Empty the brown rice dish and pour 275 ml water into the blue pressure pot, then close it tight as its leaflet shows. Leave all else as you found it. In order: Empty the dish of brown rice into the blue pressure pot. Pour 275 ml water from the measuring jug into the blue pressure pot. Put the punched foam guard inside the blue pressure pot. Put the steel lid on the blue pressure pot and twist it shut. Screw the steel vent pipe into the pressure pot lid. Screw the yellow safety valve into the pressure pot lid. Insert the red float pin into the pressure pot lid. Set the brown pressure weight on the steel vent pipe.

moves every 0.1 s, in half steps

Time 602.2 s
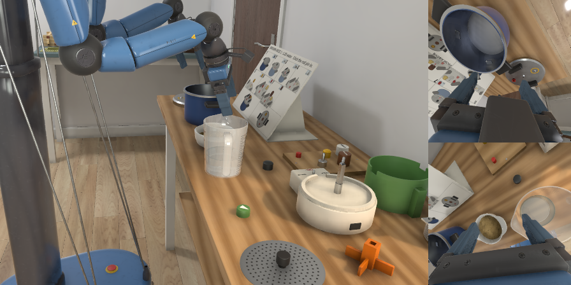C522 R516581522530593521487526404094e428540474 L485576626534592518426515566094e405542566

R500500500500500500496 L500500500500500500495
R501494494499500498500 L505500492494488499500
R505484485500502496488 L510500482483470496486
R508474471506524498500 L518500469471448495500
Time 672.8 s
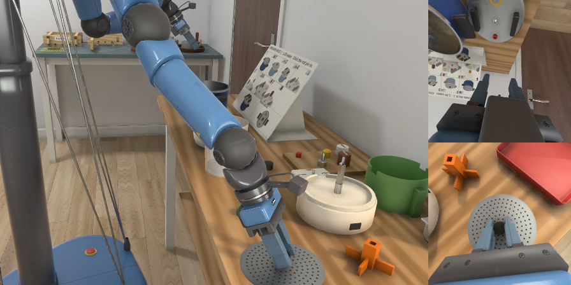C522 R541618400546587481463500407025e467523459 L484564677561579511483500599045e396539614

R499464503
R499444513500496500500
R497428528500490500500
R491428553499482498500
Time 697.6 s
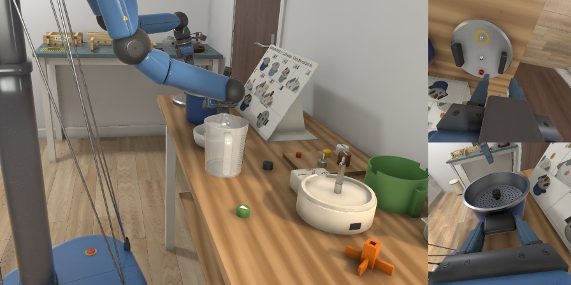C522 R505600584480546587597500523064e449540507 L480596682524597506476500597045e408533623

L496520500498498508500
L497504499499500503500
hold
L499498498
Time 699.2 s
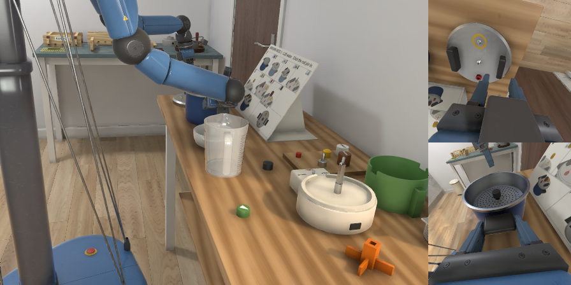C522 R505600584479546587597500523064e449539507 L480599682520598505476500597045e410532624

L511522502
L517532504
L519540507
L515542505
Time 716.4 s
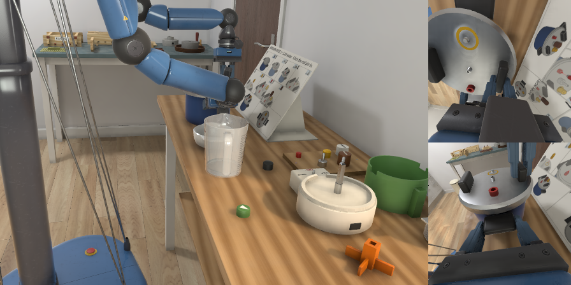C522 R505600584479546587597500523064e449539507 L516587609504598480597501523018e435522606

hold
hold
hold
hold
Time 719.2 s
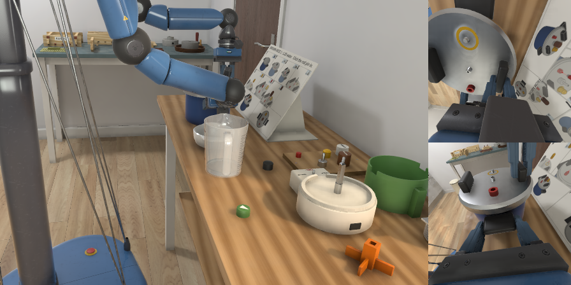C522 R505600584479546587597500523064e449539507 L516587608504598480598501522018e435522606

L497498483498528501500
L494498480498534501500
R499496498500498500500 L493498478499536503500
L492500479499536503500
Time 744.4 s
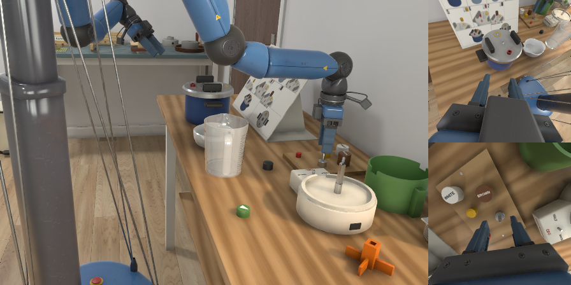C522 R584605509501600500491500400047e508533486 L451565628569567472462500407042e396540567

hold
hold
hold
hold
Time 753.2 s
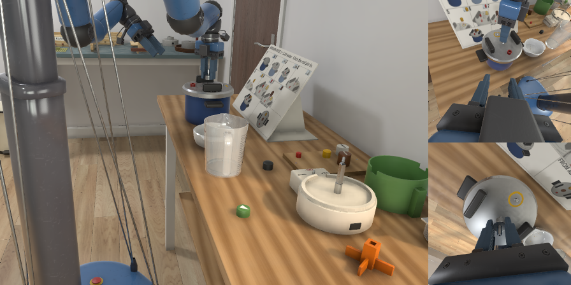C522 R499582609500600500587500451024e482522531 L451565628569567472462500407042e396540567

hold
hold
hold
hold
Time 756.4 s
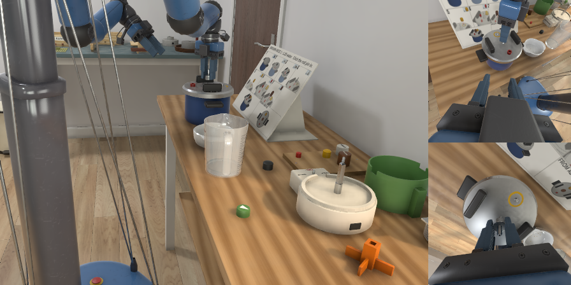C522 R499582609500600500587500451024e482522531 L451565628569567472462500407042e396540567

hold
hold
hold
hold
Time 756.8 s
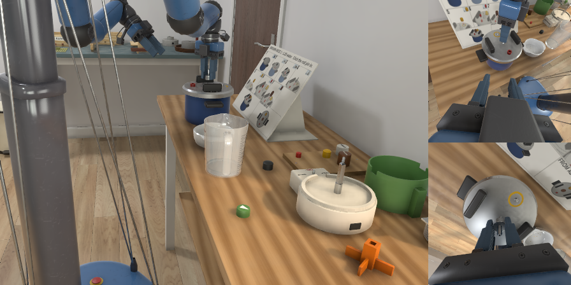C522 R499582609500600500587500451024e482522531 L451565628569567472462500407042e396540567

hold
hold
hold
hold
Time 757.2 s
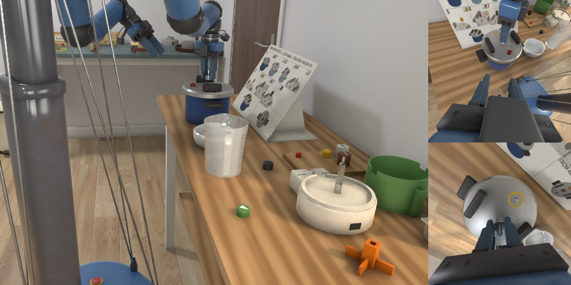C522 R499582609500600500587500451024e482522531 L451565628569567472462500407042e396540567

hold
hold
hold
hold
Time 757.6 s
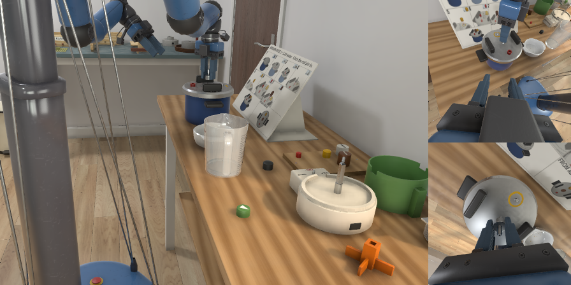C522 R499582609500600500587500451024e482522531 L451565628569567472462500407042e396540567

hold
hold
hold
hold
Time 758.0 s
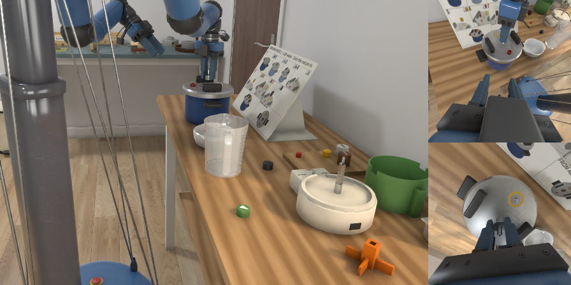C522 R499582609500600500587500451024e482522531 L451565628569567472462500407042e396540567

hold
hold
hold
hold
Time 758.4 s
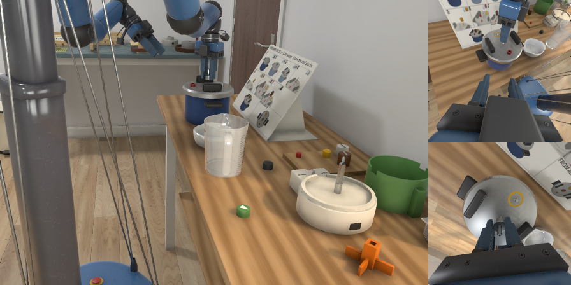C522 R499582609500600500587500451024e482522531 L451565628569567472462500407042e396540567

hold
hold
hold
hold
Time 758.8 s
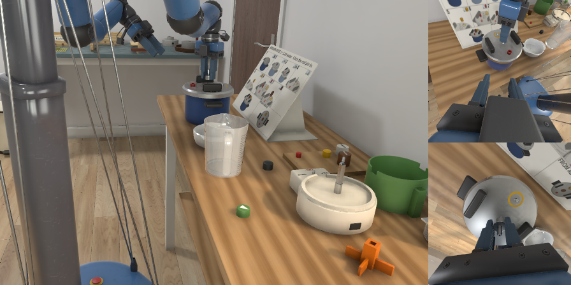C522 R499582609500600500587500451024e482522531 L451565628569567472462500407042e396540567

hold
hold
hold
hold
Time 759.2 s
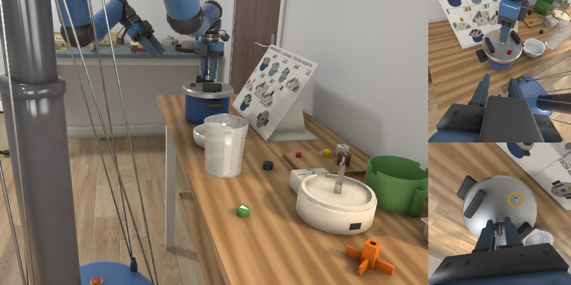C522 R499582609500600500587500451024e482522531 L451565628569567472462500407042e396540567

hold
hold
hold
hold
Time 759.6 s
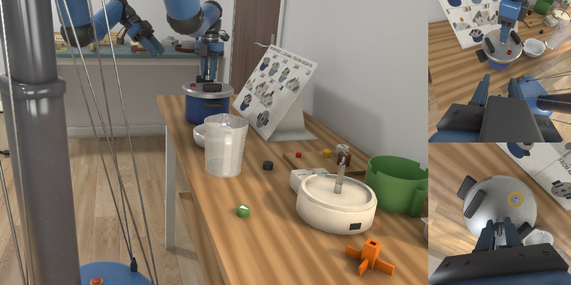C522 R499582609500600500587500451024e482522531 L451565628569567472462500407042e396540567

hold
hold
hold
hold
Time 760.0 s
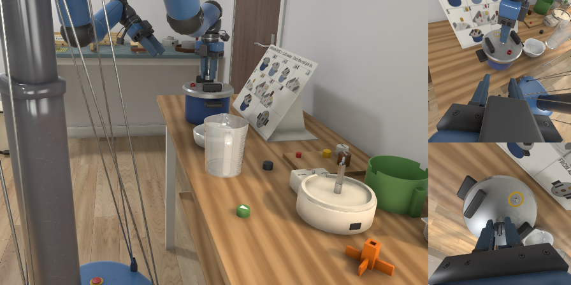C522 R499582609500600500587500451024e482522531 L451565628569567472462500407042e396540567

hold
hold
hold
R502510499
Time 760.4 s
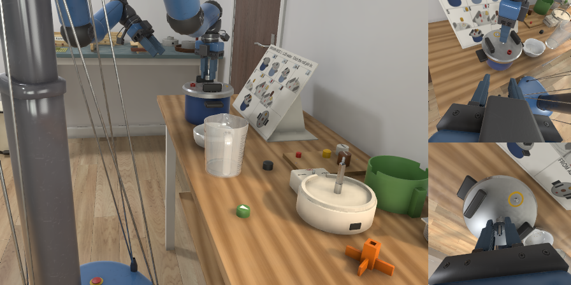C522 R499582609500600500587500451024e482522531 L451565628569567472462500407042e396540567

R502520499
R502518499
R500514500
R500512500
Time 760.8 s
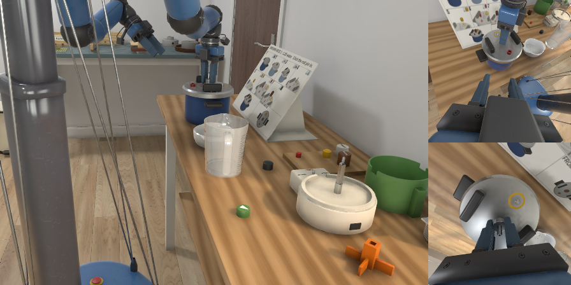C522 R499586609500600500587500451024e482522531 L451565628569567472462500407042e396540567

R500510500
R500506500
hold
hold
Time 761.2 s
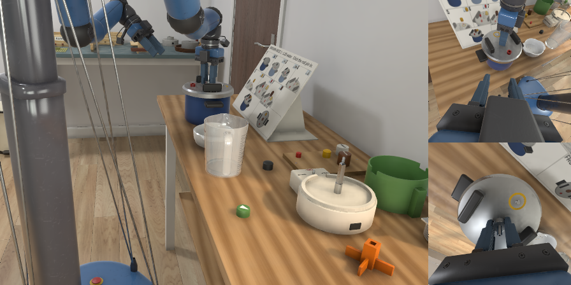C522 R499587609500600500587500451024e482522531 L451565628569567472462501407042e396540567

hold
hold
hold
hold
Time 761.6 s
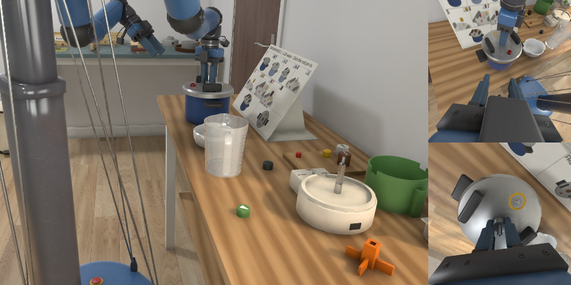C522 R499587609500600500587500451024e482522531 L451565628569567472462501407042e396540567

hold
hold
R500502500500546500500
R500502500500592500500
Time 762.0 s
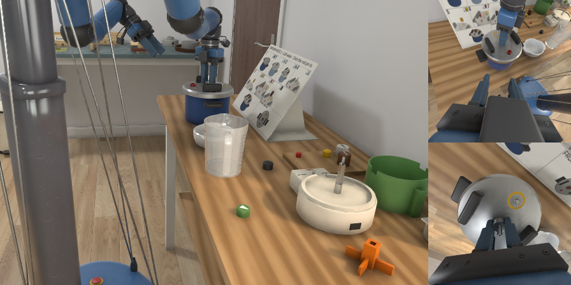C522 R499587609500600500580500440024e482522531 L451565628569567472462501407042e396540567

R500502500502606499500
R500502500502608499500
R500502500500610500500
R500502500501610502500
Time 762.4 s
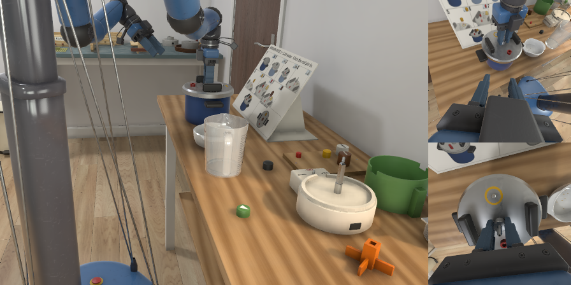C522 R499587609500600500511500401024e482522531 L451565628569567472462500407042e396540567

R500502500503608501500
R500502500500608500500
R500502500500608500500
R500502500502608499500
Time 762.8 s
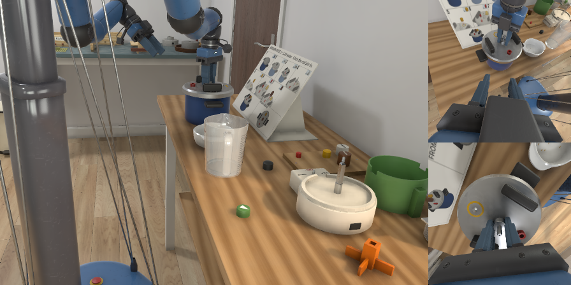C522 R499587609500600500434500425024e482522531 L451565628569567472462500407042e396540567

R500502500500608500500
R500502500502608499500
R500502500502608499500
R500502500500606500500
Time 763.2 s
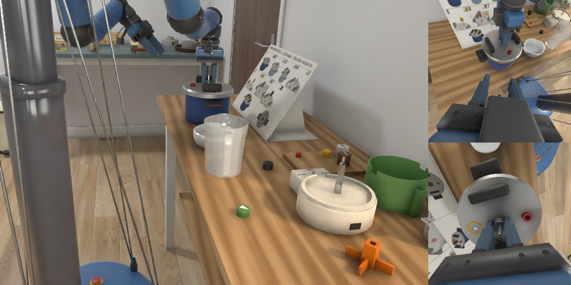C522 R499587609500600500400500497024e482522531 L451565628569567472462500407042e396540567

R500502500500606500500
R500502500502608499500
R500502500502608499500
R500502500500608500500
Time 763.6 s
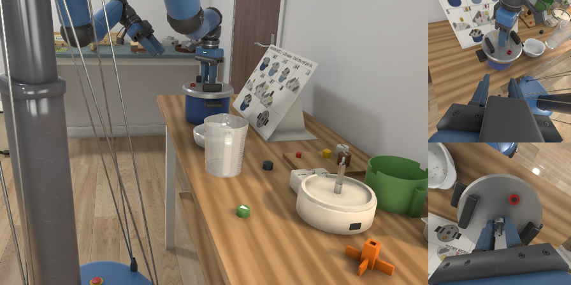C522 R499587609500600500430500571024e482522531 L451565628569567472462500407042e396540567

R500502500501608502500
R500502500501608502500
R498502501500608500500
R498502501500608500500
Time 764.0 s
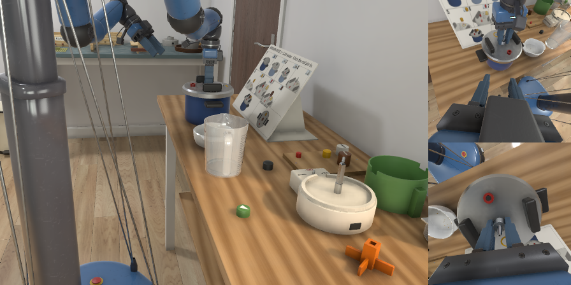C522 R499587609500600500504500600024e482521531 L451565628569567472462501407042e396540567

R498502501502608499500
R500502500502608499500
R498502501503608501500
R498502501503608501500
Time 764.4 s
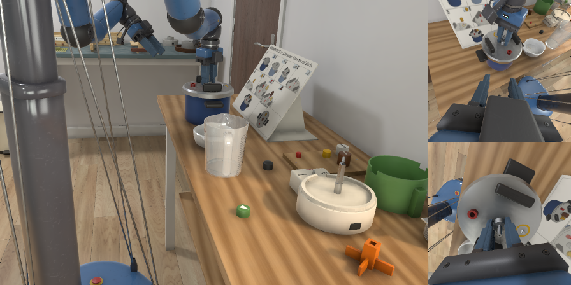C522 R499587609500600500576500565024e482522531 L451565628569567472462500407042e396540567

R498502501502608499500
R500502500500600500510
R500502500500562500500
hold
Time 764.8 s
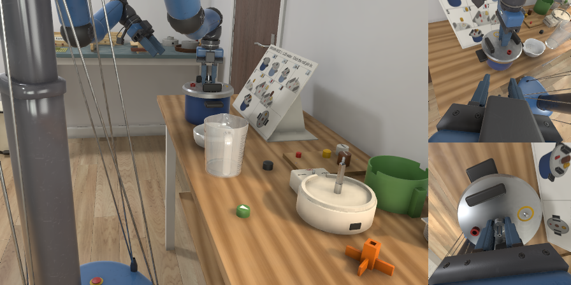C522 R499587609500600500600500503028e482522531 L451565628569567472462501407042e396540567

hold
R500500500500494500500
R500500500500456500500
R500498500500412500500
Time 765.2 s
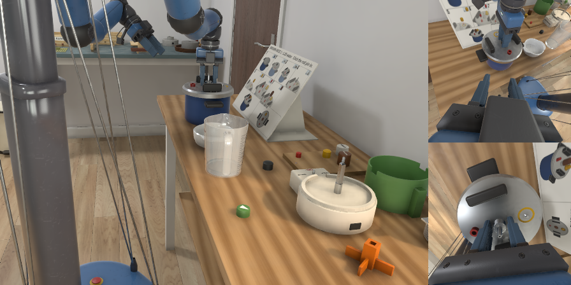C522 R499588609500600500599500516034e482522531 L451565628569567472462500407042e396540567

R500498500500394500500
R500500500500394500500
R500500500500394500500
R499500498500392500500
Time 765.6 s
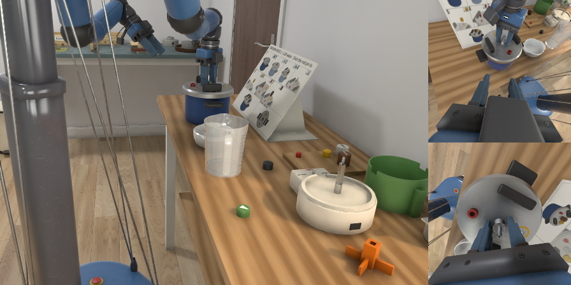C522 R499588609500600500557500582034e482522531 L451565628569567472462500407042e396540567

R499500498500392500500
R500500500500392500500
R500498500500392500500
R500498500500392500500
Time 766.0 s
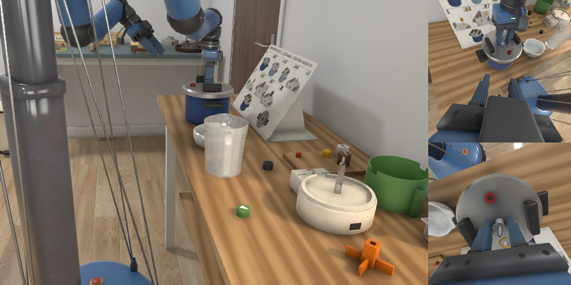C522 R499588609500600500478500598034e482522531 L451565628569567472462500407042e396540567

R500500500500392500500
R500500500499392498500
R500498500499392498500
R500498500500394500500
